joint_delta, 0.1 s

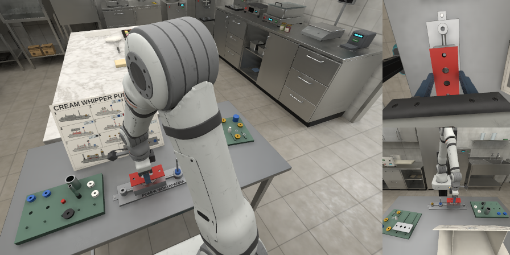R joints -19 20 128 0 32 109, 437 134 93, 0 0 -100, 100 0 0, 55. Torso joints 578. Base. Camera 0 119 715, 68 -27 -68, -37 -93 0

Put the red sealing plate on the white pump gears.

R500506502500492500490
